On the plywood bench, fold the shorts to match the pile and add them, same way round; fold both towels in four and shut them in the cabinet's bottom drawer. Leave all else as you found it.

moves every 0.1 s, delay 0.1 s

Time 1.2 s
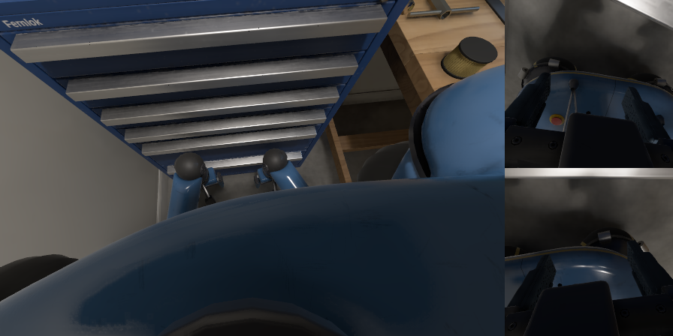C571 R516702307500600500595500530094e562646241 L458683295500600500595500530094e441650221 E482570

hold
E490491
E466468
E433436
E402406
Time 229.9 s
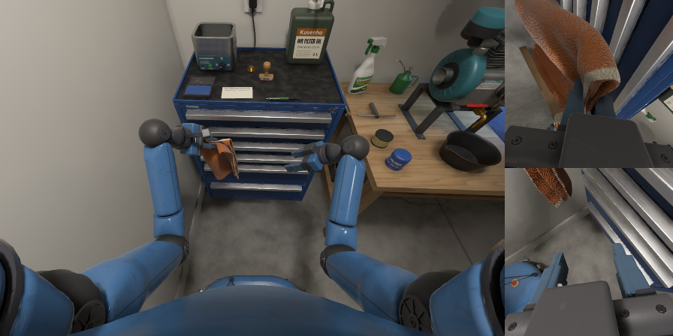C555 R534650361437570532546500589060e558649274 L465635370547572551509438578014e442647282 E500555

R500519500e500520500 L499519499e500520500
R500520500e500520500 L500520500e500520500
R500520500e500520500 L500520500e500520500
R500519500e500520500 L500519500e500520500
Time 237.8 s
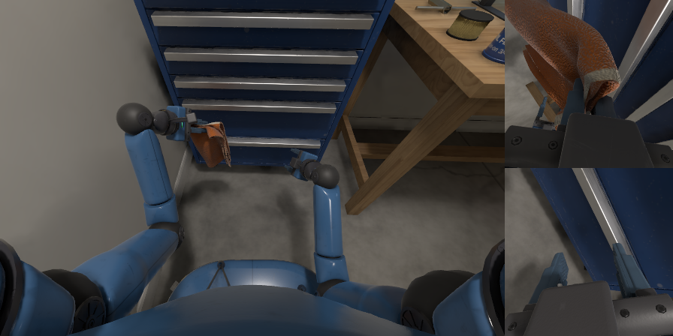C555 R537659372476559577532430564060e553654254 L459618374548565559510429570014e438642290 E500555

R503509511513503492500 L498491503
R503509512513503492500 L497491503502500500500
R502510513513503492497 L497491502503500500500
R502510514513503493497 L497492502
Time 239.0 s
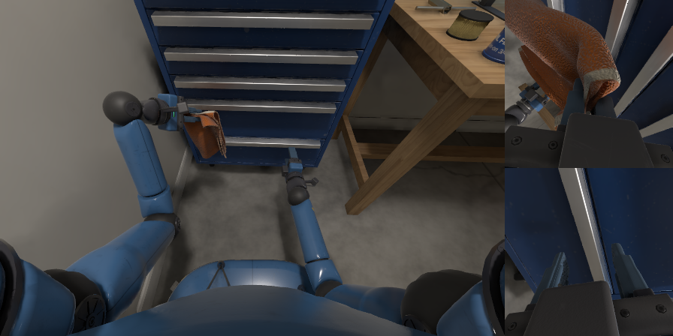C555 R540673389500515599507401515057e552655252 L456608377549561563511425565014e435638296 E500555

R501504506504501497500 L499497501502501500500
R501504505504501498500 L499497501
R500503505504501498500 L500497501
R501504505504501497500 L500497501
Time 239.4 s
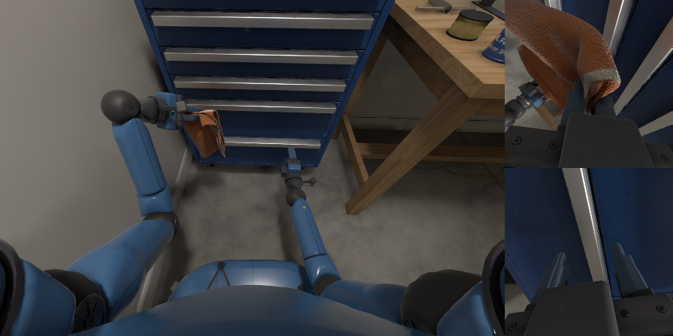C555 R541675392502509600504400509057e551654255 L455607378549560563511424564014e435638296 E500555

R501504506504501497500 L500497501
R500502504503501498500 L499498501501500499500
hold
R500500500 L500500499501500500500
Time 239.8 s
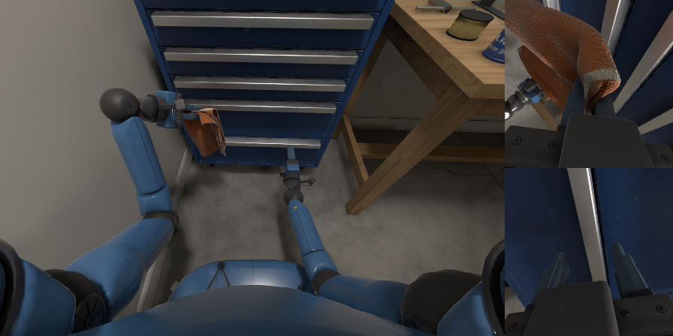C555 R541676394504504600500400504057e550654259 L455607378549560563511424564014e435637297 E500555

hold
hold
hold
hold
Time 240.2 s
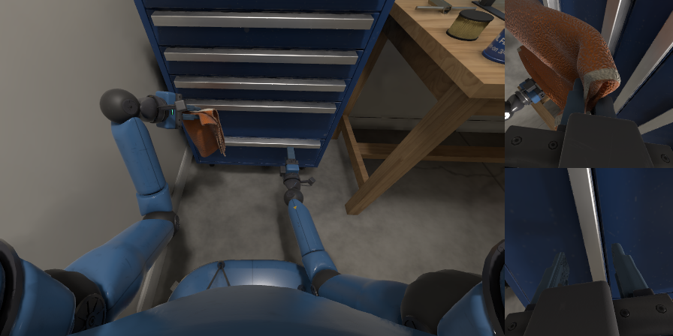C555 R541676394504504600500400504057e550654259 L455607378549560563511424564014e435638297 E500555

hold
hold
hold
hold
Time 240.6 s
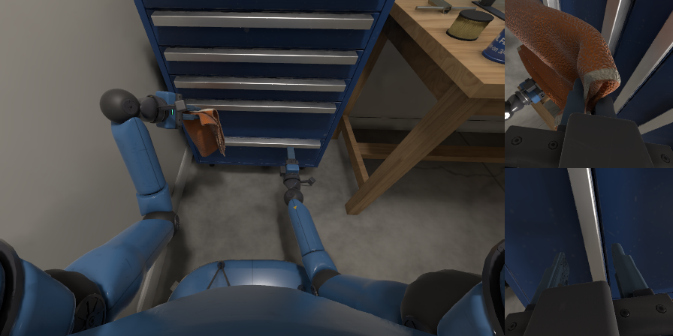C555 R541676394504504600500400504057e550654259 L455607378549560563511424564014e435638297 E500555

hold
hold
hold
hold
hold
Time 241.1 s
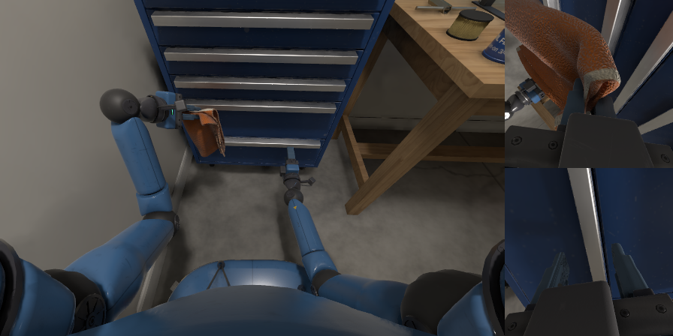C555 R541676394504504600500400504057e550654259 L455607378549560563511424564014e435638297 E500555

hold
R500499502
R500499504501500500496
R500499507
R500499510501500500494
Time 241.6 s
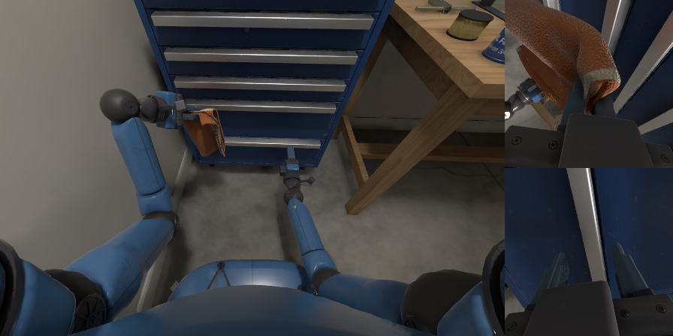C555 R541676395504503600500400503057e550654260 L455607378549560563511424564014e435638297 E500555

R500499512
R500499513501500500497
R501499513
R501500513500500500497
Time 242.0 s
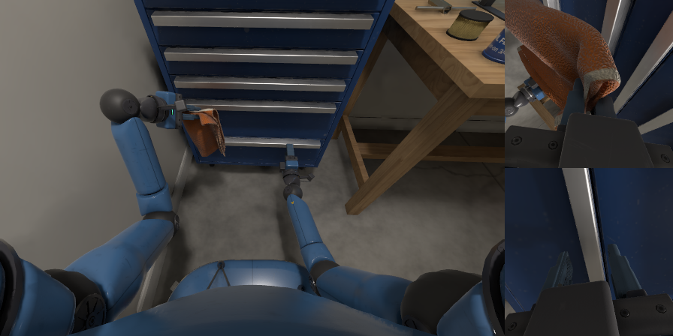C555 R541676400504502600500400502048e550652265 L455607378549560563511424564014e435638297 E500555

R501499513501500500500
R501499513
R500499512
R500499511501500500497
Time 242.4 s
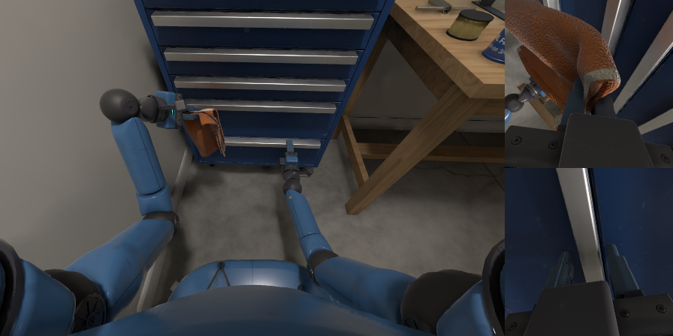C555 R541676406504501600500400501045e549651272 L455607378549560563511424564014e435638297 E500555

R501500508 L500499500
R501499505
R500500502
hold
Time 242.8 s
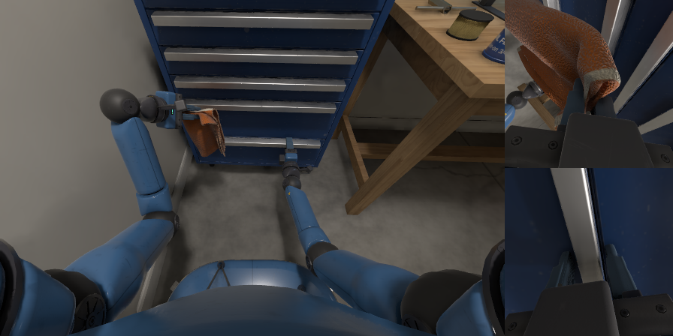C555 R541675409504500600500400500042e549649276 L455607378549560563511424564014e435638297 E500555

hold
R500499500500500500460
R500499500500500500460
R500500500500500500460
hold
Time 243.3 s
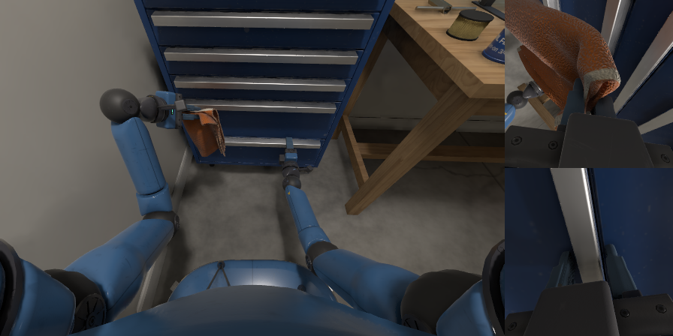C555 R541675410504500600500400500041e549649276 L455607378549560563511424564014e435638297 E500555

R500499500500500500466
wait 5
R500501498
R500501497
R500501494
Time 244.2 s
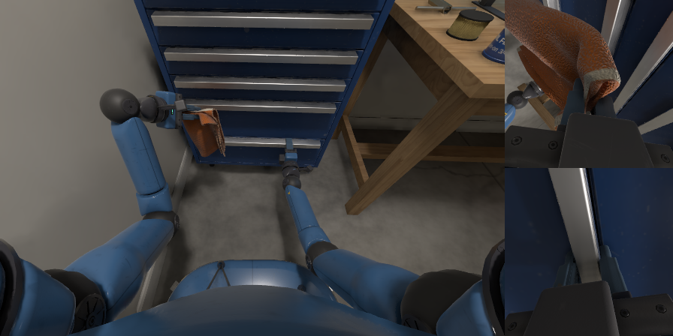C555 R541675410504500600500400500029e549649276 L455607378549560563511424564014e435638297 E500555

R500501491
R500501488
R499501485
R499501483
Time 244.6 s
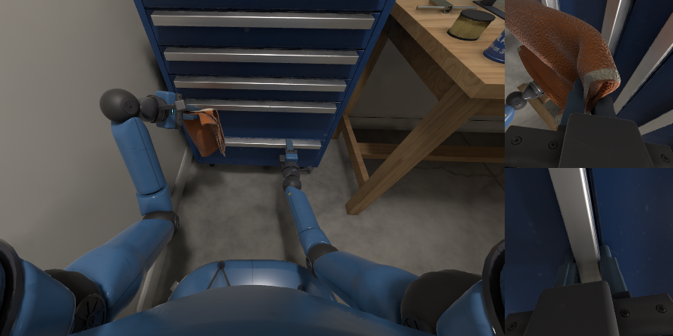C555 R541675408504500600500400500029e549649274 L455607378549560563511424564014e435638296 E500555

R499501483
R500501484
R500501486
R500501489
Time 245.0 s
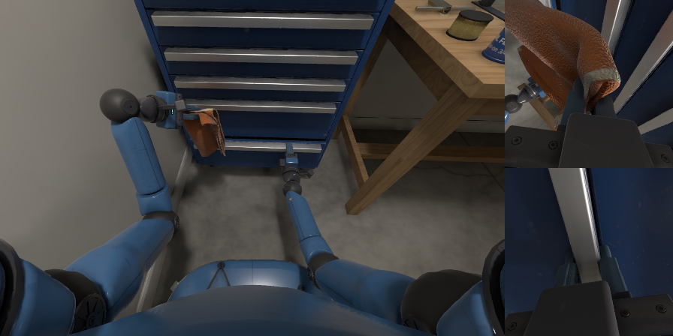C555 R541675403504500600500400500029e549651269 L455607378549560563511424564014e435638297 E500555

R500501490
R500501490
R500501490
R500501492
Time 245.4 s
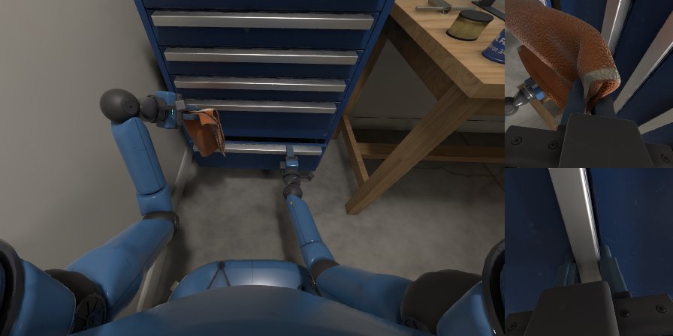C555 R541675399504500600500400500029e550652265 L455607378549560563511424564014e435638297 E500555

R500501494
hold
hold
hold
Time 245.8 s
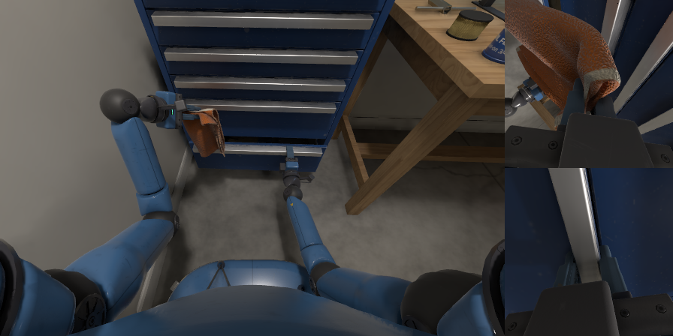C555 R541675398504500600500400500029e550653263 L455607378549560563511424564014e435638297 E500555

hold
hold
hold
hold
R500501494
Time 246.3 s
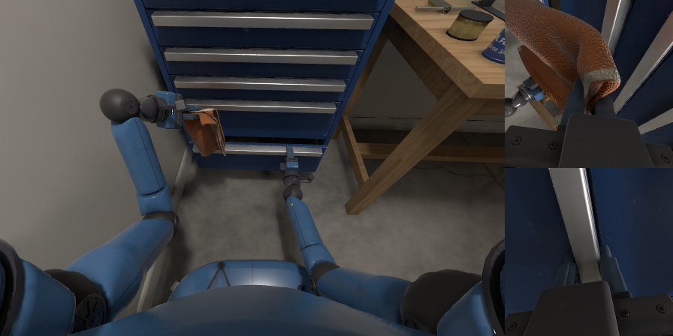C555 R541675398504500600500400500029e550653263 L455607378549560563511424564014e435638297 E500555

R500501490
R500501484
R500501480
R500501477
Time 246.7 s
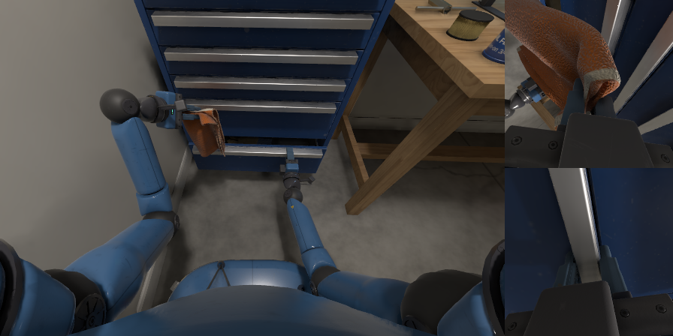C555 R541675395504500600500400500029e550654260 L455607378549560563511424564014e435638297 E500555

R500501476
R500501475
R500501475
R500501475
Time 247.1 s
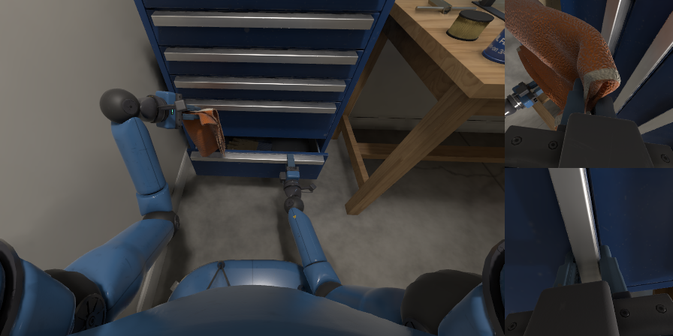C555 R540675385504500600500400500029e552655250 L455607378549560563511424564014e435638297 E500555

R500501475
R500501475
R501501475
R501501476
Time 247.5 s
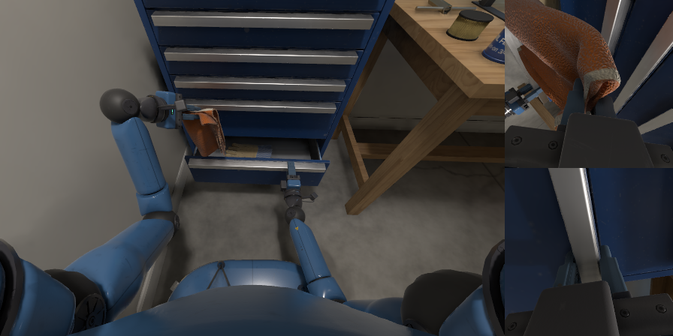C555 R540675375503500600500400500029e553655240 L455607378549560563511424564014e435638297 E500555

R501501475500500500500
R501501475
R501501475
R501501476
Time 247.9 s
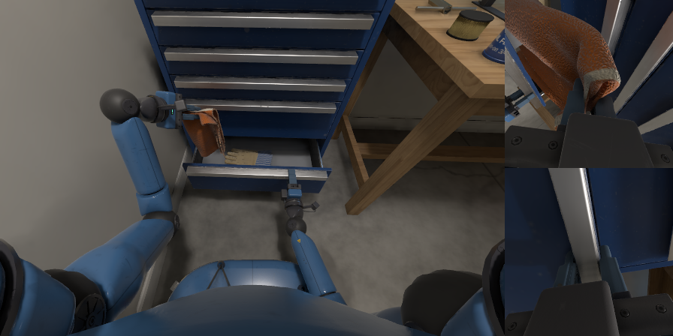C555 R539675365503500600500400500029e556654231 L455607378549560563511424564014e435638297 E500555

R501501475
R501501475
R501501475
R501501476
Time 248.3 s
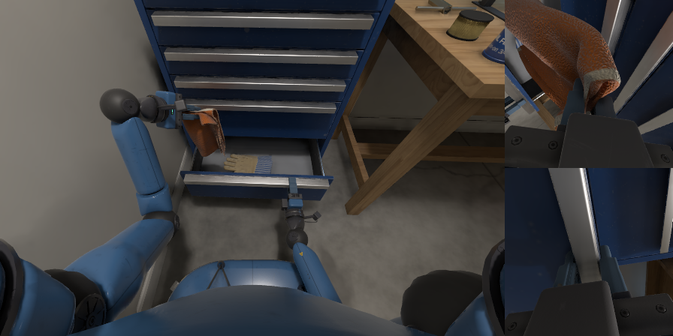C555 R539675355503500600500400500029e559652223 L455607378549560563511424564014e435638297 E500555

R502501476
R502501475
R502501475
R501501475
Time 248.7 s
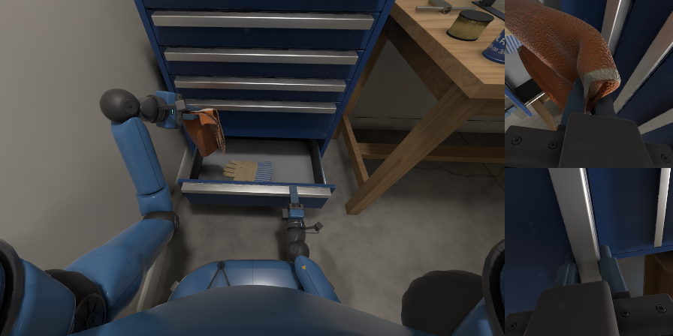C555 R539675344504500600500400500029e564650215 L455607378549560563511424564014e435638297 E500555

R502501475
R502501476
R502501476
R502501477
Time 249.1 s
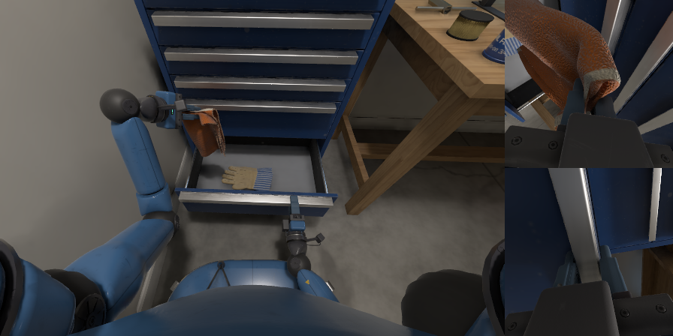C555 R538675334504500600500400500029e571646210 L455607378549560563511424564014e435638297 E500555

R502501479
R502501484
R502501489
R503501494
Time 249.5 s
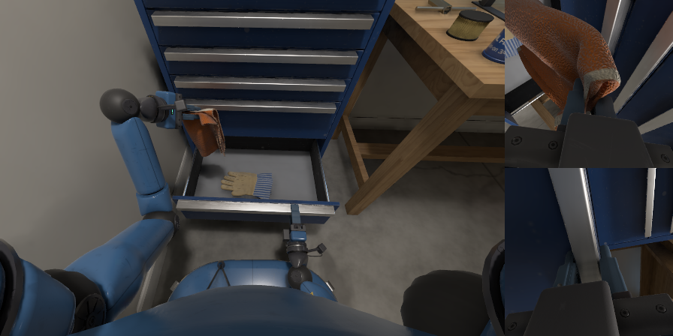C555 R538675326504500600500400500029e579644208 L455607378549560563511424564014e435638297 E500555

hold
hold
L505501500500499500500
L510503499499499500500
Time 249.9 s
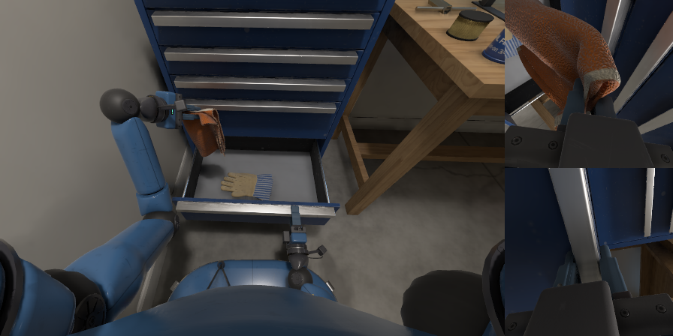C555 R538675325504500600500400500029e580643208 L455607378549560563511424564014e435638297 E500555

L516506498498499500500
L522508498497498500500
L527510498496498500500
L529511497495498500500
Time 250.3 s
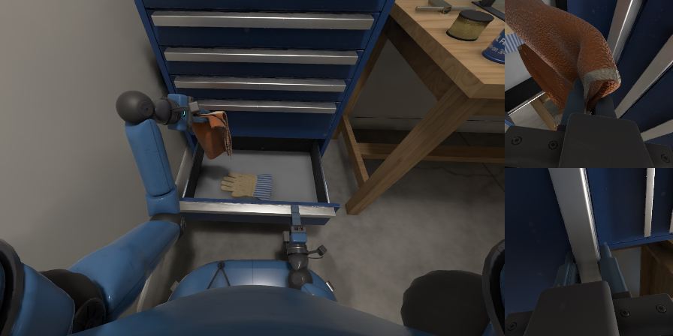C555 R538675325504500600500400500029e580643208 L463610377547563562510427567014e439639296 E500555

L529511496494498500500
L529511495494497499500
L529512495494497499500
L529512495494498500500
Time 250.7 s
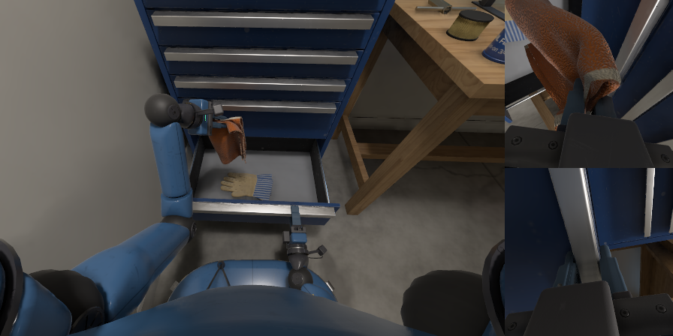C555 R538675325503500600500400500029e580643208 L476615376546568558507433574014e447640295 E500555

L529511495494498500500
L529511495494497500500
L529512494494497500500
L528512494494498500500
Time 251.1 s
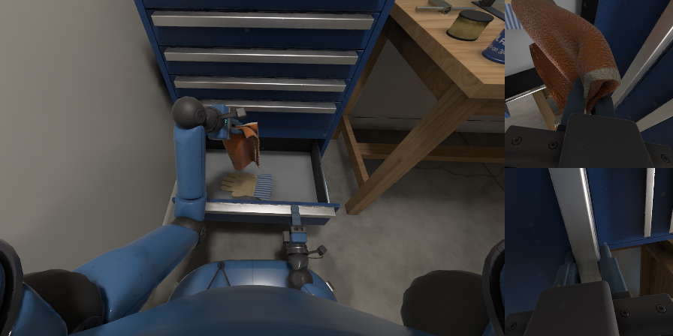C555 R538675325503500600500400500029e580643208 L489621374543573553504439579014e454640293 E500555

L528512494493498500500
L529511494493499500500
L529511493493499500500
L528511493493500499500
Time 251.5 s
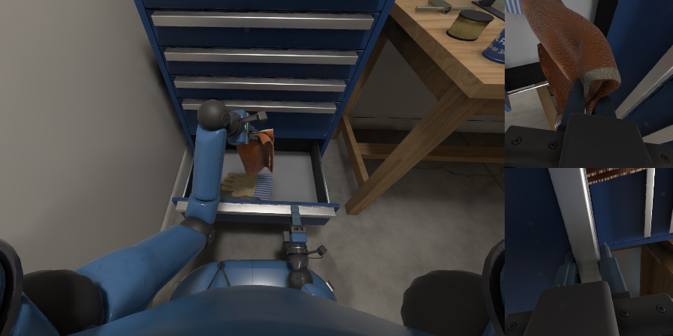C555 R538675325503500600500400500029e580643208 L502626371542578547503447585014e460640292 E500555

L528512492493500500500
L529512491493500500500
L529511491493500500500
L528511491492500500500
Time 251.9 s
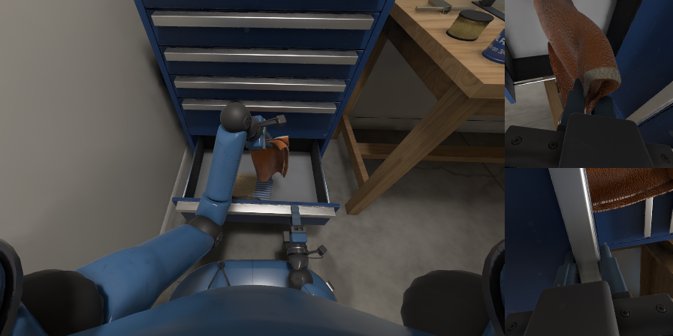C555 R538675325503500600500400500029e580643208 L515632367542582538503456590014e466639292 E500555

L528512490492500500500
L528511490493500500500
L528511490493500500500
L528512489493500500500
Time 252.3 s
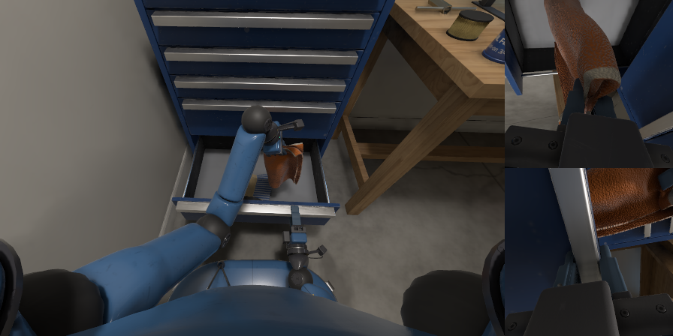C555 R538675325503500600500400500029e580643208 L528637363542586529503467594014e472637292 E500555

L528512489493500500500
L528511489493500500500
L526510489493500500500
L522509490494500500500
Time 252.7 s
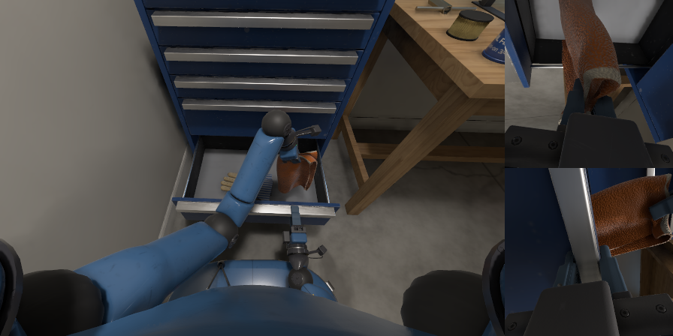C555 R538675325503500600500400500029e580643208 L540643358541589520503477597014e477635291 E500555

L516506493495500500500
L511504495
L505502498498500500500
hold
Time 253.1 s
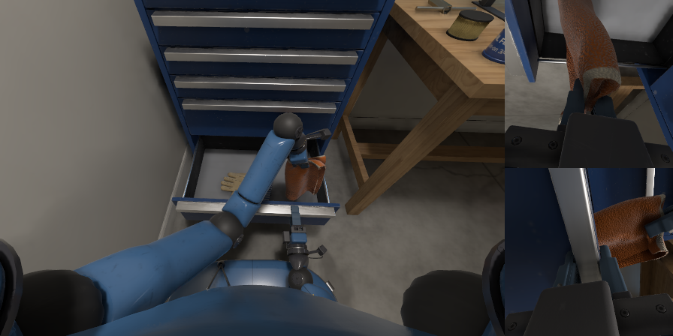C555 R538675325503500600500400500029e580643208 L547645355541590515503482598014e481633291 E500555

hold
hold
hold
hold
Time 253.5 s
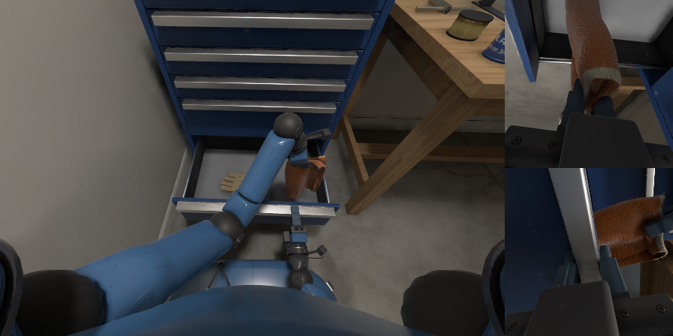C555 R538675325503500600500400500029e580643208 L547645355541590515503483598014e481633292 E500555

hold
hold
hold
R503501498
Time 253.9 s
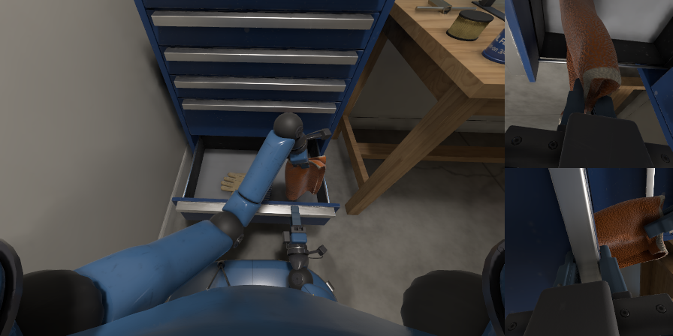C555 R538675325503500600500400500029e580643208 L547645355541590515503483598014e481633292 E500555

hold
hold
hold
hold
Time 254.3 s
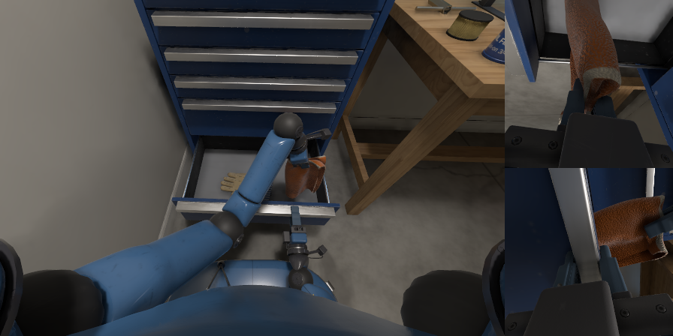C555 R538675325503500600500400500029e580643208 L547645355541590515503483598014e481633292 E500555

hold
hold
hold
hold
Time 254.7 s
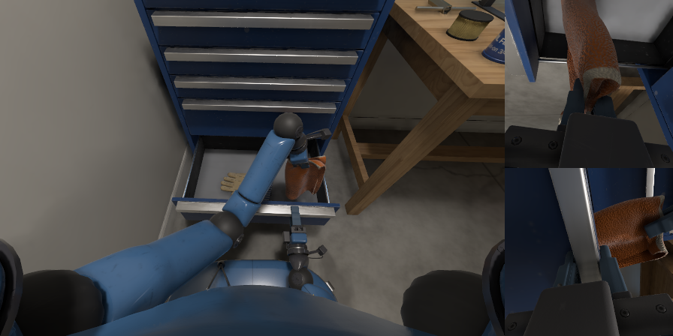C555 R538675325503500600500400500029e580643208 L547645355541590515503483598014e481633292 E500555

hold
hold
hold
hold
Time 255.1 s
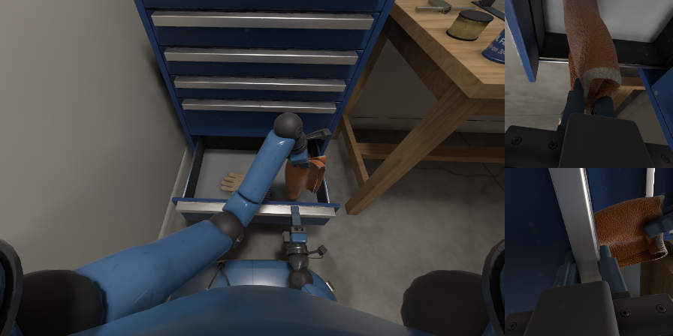C555 R538675325503500600500400500029e580643208 L547645355541590515503482598014e481633292 E500555

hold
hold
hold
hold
